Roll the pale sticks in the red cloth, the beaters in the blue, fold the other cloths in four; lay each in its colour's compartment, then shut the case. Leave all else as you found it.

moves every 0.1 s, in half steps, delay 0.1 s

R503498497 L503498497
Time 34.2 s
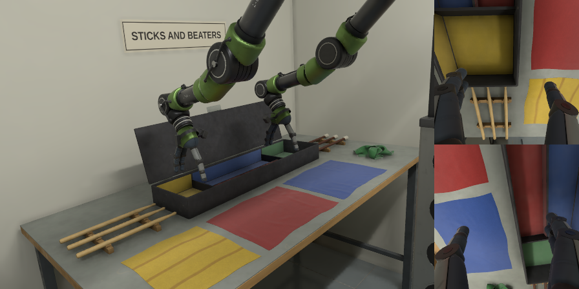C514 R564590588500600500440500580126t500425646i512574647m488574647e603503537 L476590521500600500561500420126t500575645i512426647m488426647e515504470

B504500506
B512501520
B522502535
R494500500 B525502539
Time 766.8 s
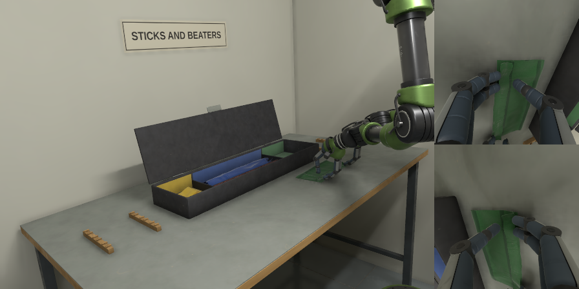C514 R635618610473592529565540435023t500479645i512519647m488519647e742550561 L602618574473592529431460561022t500520645i512481646m488481646e631551464

R503498497497500497500i500499500 L503498497497500497500i500501500
Rm500499500
hold
hold
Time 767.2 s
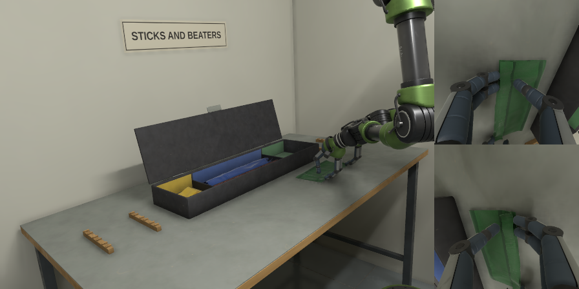C514 R636618610474593528566538435022t500480645i512519647m488519646e742550561 L602618574475593527430463561023t500520646i512481647m488481646e631551464

R499500501495500497500t500498500i500502500m500502500 L499500499496500496500t500502500i500498500m500498500
R497502503489500491500 L499500501489500491500
R494502505483500483500 L496500504483500483500t500502500
R494502508477500477500 L493502507477500480500
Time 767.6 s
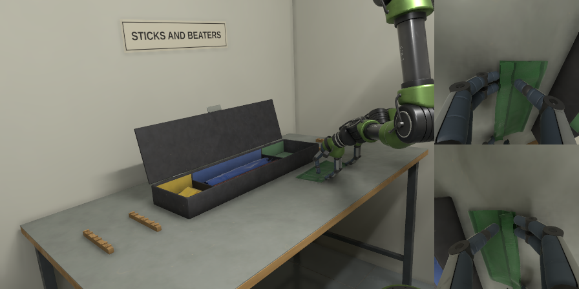C514 R635618610477594524567533434025t500478645i512521647m488520647e741550561 L602618573478594524429467563025t500522646i512479647m488479646e632551465

R494502508473500476500 L493504507474500477500
R493504507472500474500 L494504508473500476500
R496506504476500479500 L497506505477500477500
R496506504483500483500 L497506503481500482500
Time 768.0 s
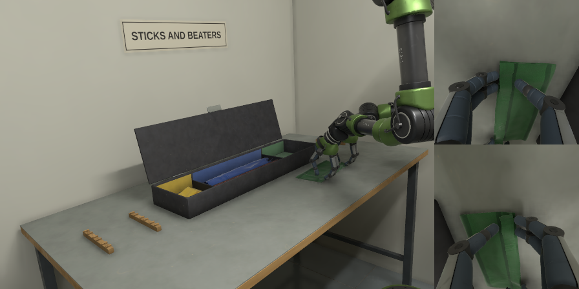C514 R634619611493599508570511430026t500478645i512521647m488521647e730553562 L601619575492599508426489566027t500522646i512479647m488479646e634553474

R499506501487500488500 L499506501487500488500
R500506500489500491500 L500504500491500492500
L501504499493500493500
R501504499496500496500 L501504499
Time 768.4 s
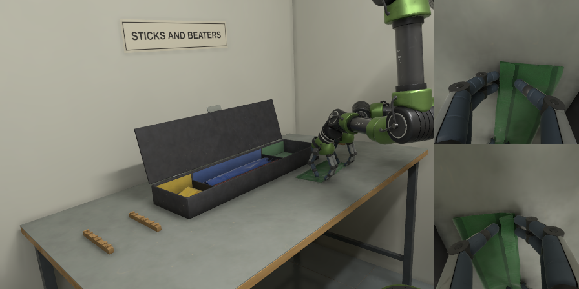C514 R634620611499600501571502429026t500478645i512521647m488521647e726554563 L601620575498600502425497567027t500522646i512479647m488479646e634554478

L501502499497500497500
R500500500499500499500
hold
hold
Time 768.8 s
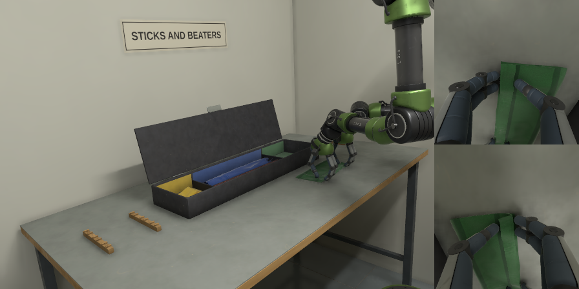C514 R634621611500600500571500429026t500478645i512521647m488521647e725554563 L601621575500600500425500567027t500522646i512479647m488479646e634554479

hold
R501500499499500499500t500504500i500495500m500496500 Lt500495500i500504500m500504500
R501500499497500497500t500505500m500495500 L500498500499500499500t500494500i500505500
R501500499496500496500i500495500 Li500505500m500504500
R501498499496500496500t500505500i500494500m500495500 Lt500494500i500505500m500504500
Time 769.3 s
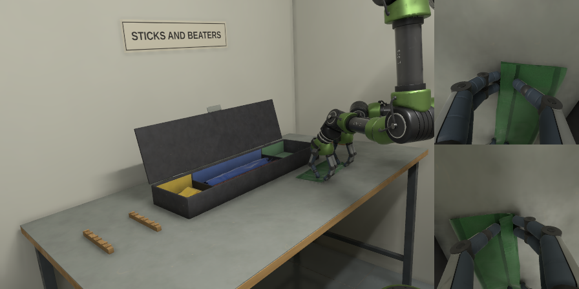C514 R634621611501600499571499429019t500482645i512518647m488518647e724554563 L601621575501600500425501567019t500518646i512482647m488482646e634554480

R501498499496500496500t500505500m500495500 L501500499499500499500i500505500m500504500
R500498500495500497500t500506498i500495498m500496498 Lm500504500
R500498500495500497500t500516493i500487495m500487495 L501498499499500499500t500497499m500501500
R500500500496500496500t500521489i500483492m500483493 Lt500491496i500506497m500506498
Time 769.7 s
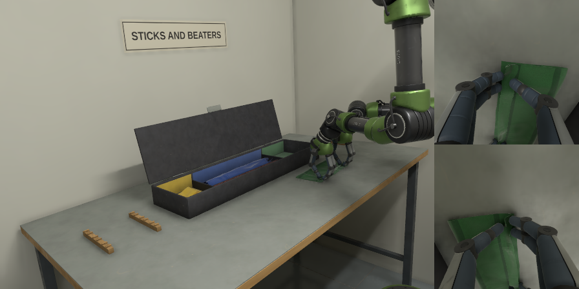C514 R634621611503600496571495429008t500488644i512512646m488513646e722555564 L601621575501600499425502567010t500513646i512487647m488486646e634554480

Rt500514493i500488495m500488496 Lt500487495i500509497m500508497
R500500497499500499500t500506498i500493498m500495499 L500500497t500491497i500507498m500506498
Rt500501501i500497500m500499501 Lt500497499i500503499m500502499
Rt500499502i500499500m500501501 Lt500501501i500501500m500500501
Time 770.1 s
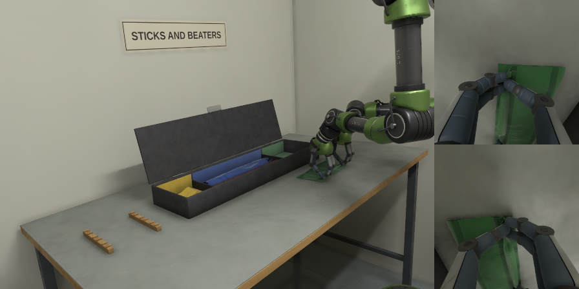C514 R634621611505600495571493430000t500497641i512506644m488504643e721555565 L601621575502600499425502567000t500504642i512492645m488491644e634554481

Rt500498502i500499500m500502501 Lt500502501i500500501m500499501
Rt500497502 Lt500503502i500499501m500498501
Rt500497502i500500501m500502501
Rt500497502
R503500500i500501501m500502501 L502500496t500501501i500499501m500499501
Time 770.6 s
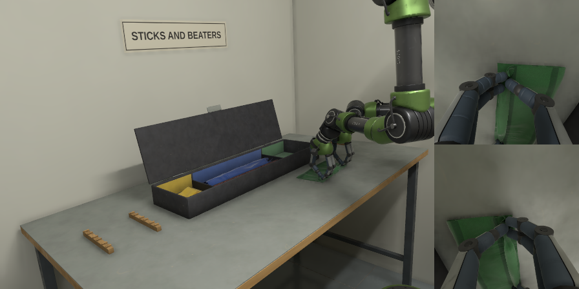C514 R634621611505600494571492430000t500493644i512507646m488507645e721555565 L601621575502600499425502567000t500507644i512492646m488490645e634554480

Rt500498501 Lt500501501
Rm500501501
hold
hold
hold
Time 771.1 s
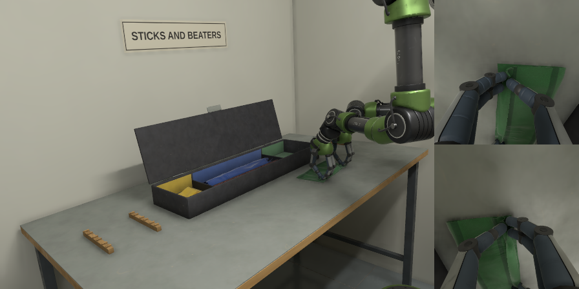C514 R634621611505600494571492430000t500492645i512508646m488508646e721555564 L601621574502600499425502567001t500508645i512492646m488489646e634554480

hold
Rt500505498i500496499m500496499
Rt500514493i500488495m500488495
Rt500523486i500481490m500481490
Rt500523485i500480489m500481490
Ri500480489m500484491
Rt500520487
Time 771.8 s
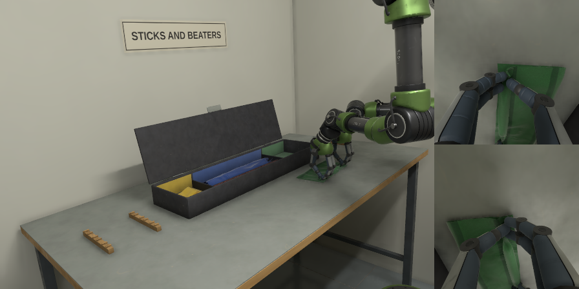C514 R634621611505600494571493430000t500497642i512505645m488502644e721555564 L601621574502600499425502567001t500508645i512492646m488489646e634554480

Rt500519488i500483491
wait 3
R501500499 L501498499t500502500i500498500m500499500
R501498499501500501500 L501496499t500507500i500493500m500495500
R501496499 L501494499501500501500t500514500i500488500m500490500
R501494499503500503500 L501490499t500514500i500487500m500489500
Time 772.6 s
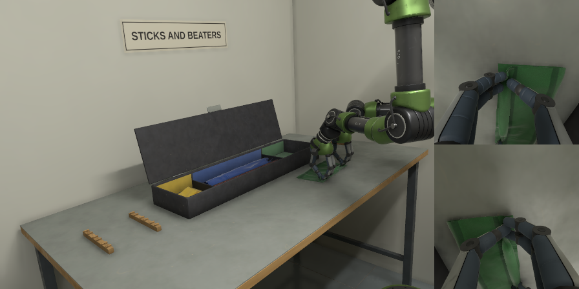C514 R634621611505600495571493430000t500498641i512503644m488502644e721555564 L601621574502600499425502567004t500510645i512490646m488488646e634554480

R501492499 L501488499503500503500
R500488500504500502500 L501484499
R500486500504500502500 L501484499
R500486500504500504500 L501482499
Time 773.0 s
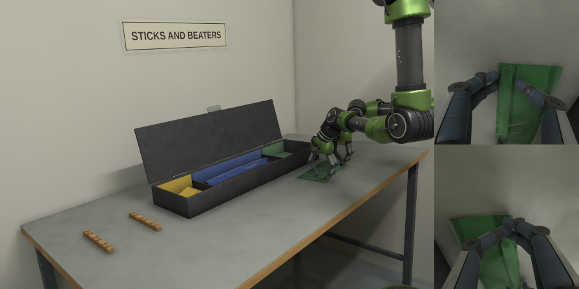C514 R634619612504600496571494429000t500500640i512502644m488502643e722555564 L601619574501600500425501567029t500523645i512478646m488477646e634554479

R500486500504500504500 L501482499
R500486500 L503480500
R499484499503500503500 L504480499
R499484499503500503500 L503480497
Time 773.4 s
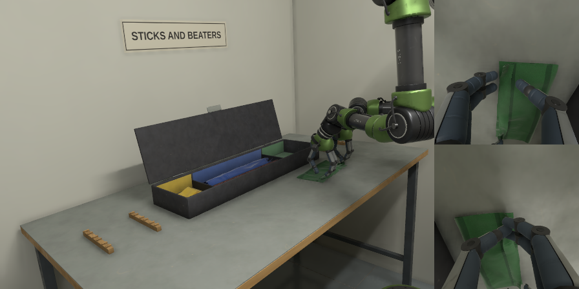C514 R634617612502600498571498429000t500500640i512502644m488502643e724554563 L601616574500600500425500567030t500524645i512477646m488477646e634554479

R500486500503500503500 L503482497
R500490500 L501486499
R500494500501500501500 L501492499
hold
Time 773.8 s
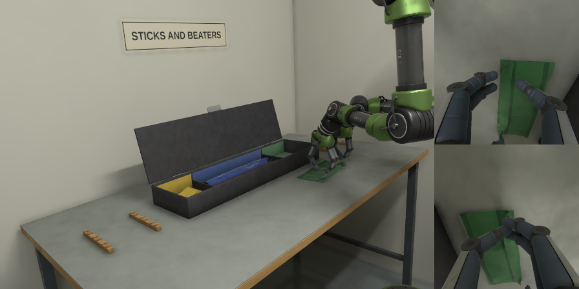C514 R634615612500600499571499429000t500500640i512502644m488502643e724554563 L601613574500600500425500567030t500524645i512477646m488477646e634554478

hold
R501500499t500511493i500489494m500490495
Rt500506497i500494497m500495498
Rt500502498i500497498m500497499
R501498499t500496500i500503500m500503500
Rt500484503i500514502m500515502
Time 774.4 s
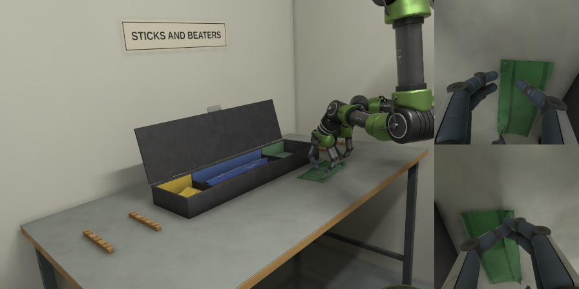C514 R634615612500600500571500429000t500498641i512503644m488503644e724554563 L601613574500600500425500567030t500524645i512477646m488477646e634554478

R503494497t500476504i500521503m500521503
R503494497t500478504i500520503m500520503
R503492497t500487502
R503494497
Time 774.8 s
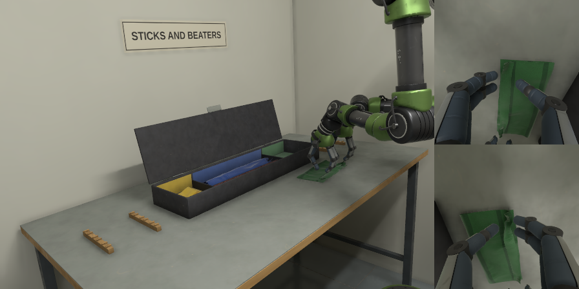C514 R634614612500600500571500429029t500476645i512522647m488522647e725554563 L601613574500600500425500567030t500524645i512477646m488477646e634554478

R503494497t500499500i500502500m500502500
R503494497
R503494497t500501500i500500499
hold
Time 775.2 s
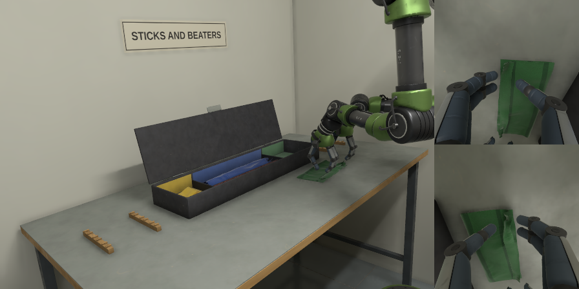C514 R634613612500600500571500429034t500474645i512525647m488525647e725554563 L601613574500600500425500567030t500524645i512477646m488477646e634554478

Ri500499500m500499500
Ri500499500
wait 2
R501500499
R501504499
R503510500
R503514500
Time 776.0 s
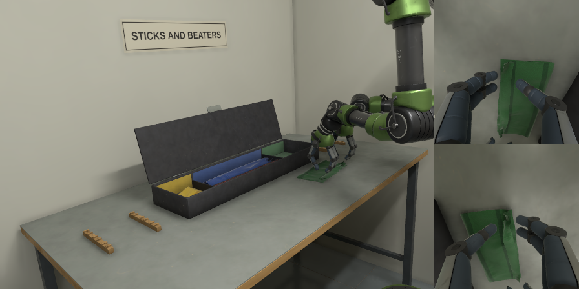C514 R634613612500600500571500429033t500474645i512524647m488524647e725554563 L601613574500600500425500567030t500524645i512477646m488477646e634554478

R504516502
R504516502
R504516502
R504516499
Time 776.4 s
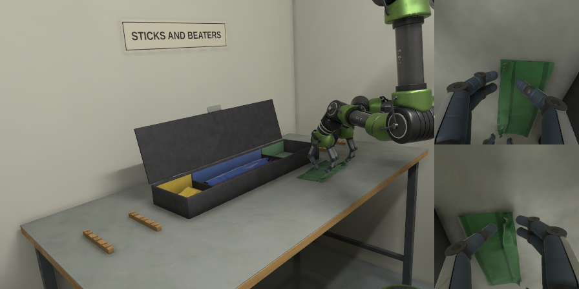C514 R635616612500600500571500429033t500474645i512524647m488524647e725554563 L601613574500600500425500567030t500524645i512477646m488477646e634554478

R504516499
R503516500
R504514502
R503510500
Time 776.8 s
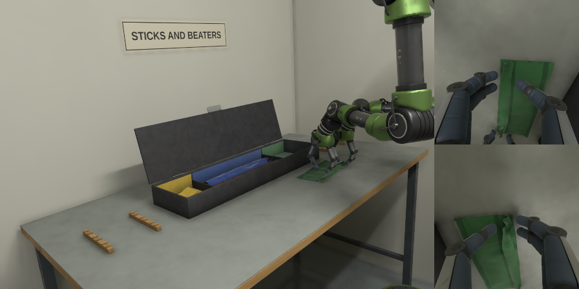C514 R635619612500600500571500429033t500474645i512524647m488524647e725554563 L601613574500600500425500567030t500524645i512477646m488477646e634554478

R503506500
hold
hold
hold
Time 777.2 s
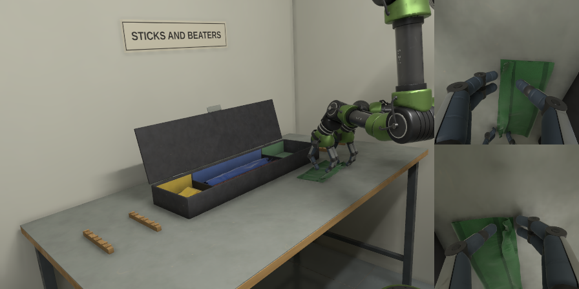C514 R635620612500600500571500429033t500474645i512524647m488524647e725554563 L601613574500600500425500567030t500524645i512477646m488477646e634554478

Rt500503501i500496500m500495500
Rt500504501i500495500m500494500
Rt500505500i500495500m500494500
Rt500506500i500495500m500494500
Rt500506500i500495500m500494500
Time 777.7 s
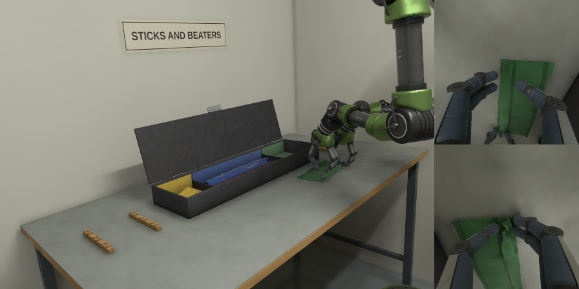C514 R635620612500600500571500429023t500479646i512519647m488519647e725554563 L601613574500600500425500567030t500524645i512477646m488477646e634554478

Rt500506500i500495500m500494500
Rt500506500i500495500m500494500
Rt500506500i500495500m500494500
Rt500506500i500495500m500494500
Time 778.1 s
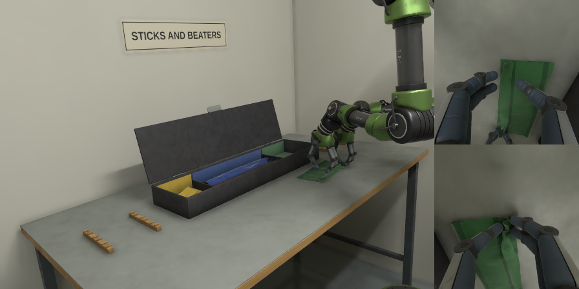C514 R635620612500600500571500429008t500487646i512513647m488511647e725554563 L601613574500600500425500567030t500524645i512477646m488477646e634554478

Rt500506500i500495500m500494500
Rt500506500i500495500m500494500
Rt500506500i500495500m500493500
Rt500506500i500494500m500494499
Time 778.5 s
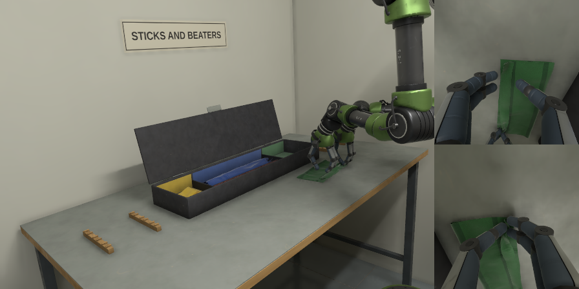C514 R635620612500600500571500429000t500492646i512508647m488506648e725554563 L601613574500600500425500567030t500524645i512477646m488477646e634554478

Rt500506499i500494500
Rt500503498i500493499
Rt500510496i500493497m500491496
Rt500521489i500485492m500482491
Rt500530481i500478487m500475486
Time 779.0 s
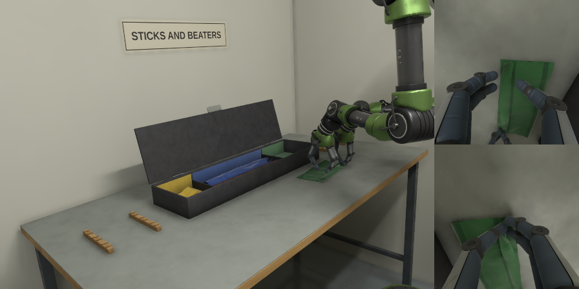C514 R635620612500600500571500429000t500494647i512505648m488505648e725554563 L601613574500600500425500567030t500524645i512477646m488477646e634554478

Rt500531479i500476486m500473484
Rm500474485
Rt500528481
Ri500478487
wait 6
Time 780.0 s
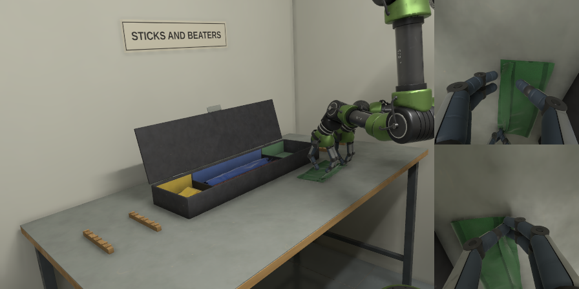C514 R635620612500600500571500429000t500497645i512504646m488503648e725554563 L601613574500600500425500567030t500524645i512477646m488477646e634554478

hold
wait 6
R501496499
R501494499
R501490499
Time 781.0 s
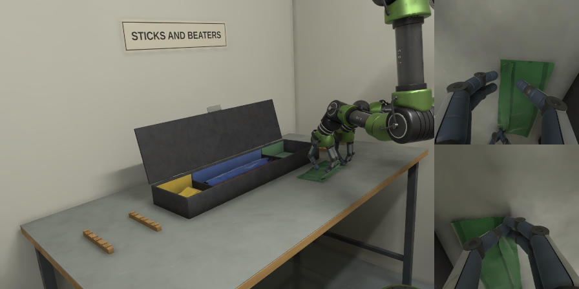C514 R636620612500600500571500429000t500498645i512504646m488503648e725554562 L601613574500600500425500567030t500524645i512477646m488477646e634554478

R500488497
R500484497
R501484499
R501484499
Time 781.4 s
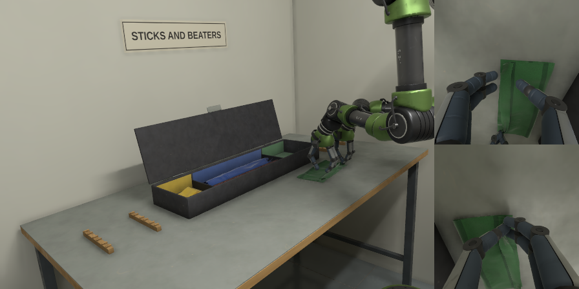C514 R635618612500600500571500429000t500498645i512504646m488503648e725554562 L601613574500600500425500567030t500524645i512477646m488477646e634554478

R500484500
R500486500
R500490500
R501494499
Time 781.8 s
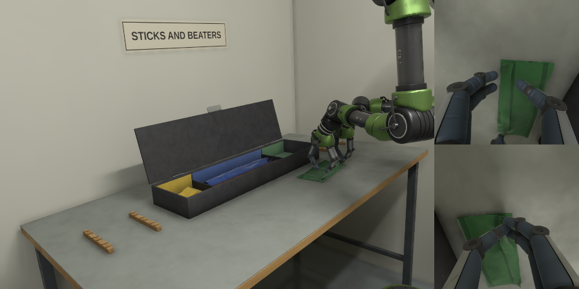C514 R635616613500600500571500429000t500498645i512504646m488503648e725554562 L601613574500600500425500567030t500524645i512477646m488477646e634554478

hold
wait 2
R501494499
R500490497
R500484497
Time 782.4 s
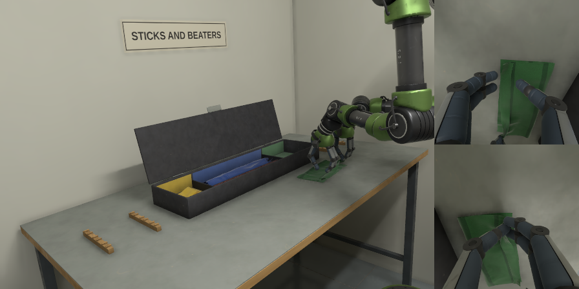C514 R635615612500600500571500429000t500498645i512504646m488503648e725554562 L601613574500600500425500567030t500524645i512477646m488477646e634554478

R502480496
R502476496
R502474496
R500474497
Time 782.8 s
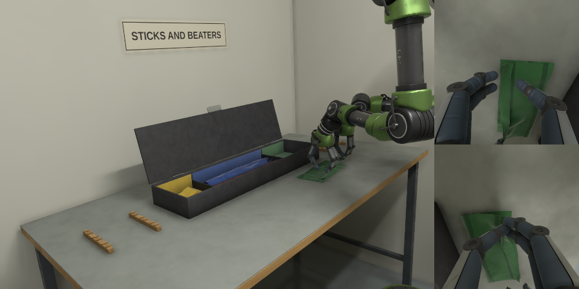C514 R635611612500600500571500429000t500498645i512504646m488503648e726554562 L601613574500600500425500567030t500524645i512477646m488477646e634554478

R500476497
R500474497
R502476496
R502474496
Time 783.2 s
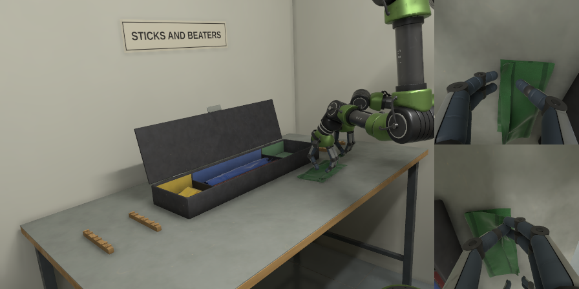C514 R635608612500600500571500429000t500498645i512504646m488503648e726554562 L601613574500600500425500567030t500524645i512477646m488477646e634554478

R502476496
R501478499
R501484499
R501490499
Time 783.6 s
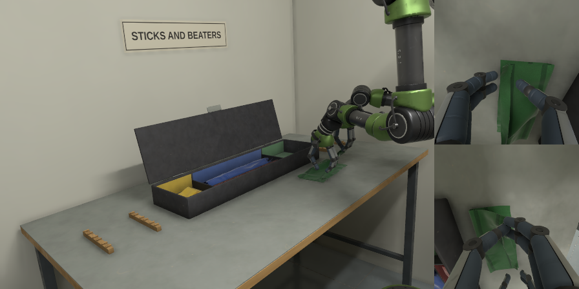C514 R635603611500600500571500429000t500498645i512504646m488503648e726554562 L601613574500600500425500567030t500524645i512477646m488477646e634554478

hold
hold
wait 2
L501496501501500499500
R501498499497500503500 L502494506503500497500
